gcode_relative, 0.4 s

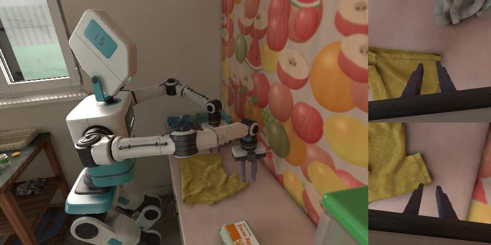R 636 -152 47, 5 0 -100, 100 -3 5, 33. L 543 107 47, 0 0 -100, 100 7 0, 33. Base. Camera 324 -884 701, 6 90 -43, 99 -10 -8

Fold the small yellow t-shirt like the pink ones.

T1 G91 G1 X-0.4 Y4.2 Z-10.8 A0.1 B0.9 C-4.3 S32.6
T2 G91 G1 X8.7 Y2.1 Z-11.0 A0.1 B0.0 C-4.7 S33.0
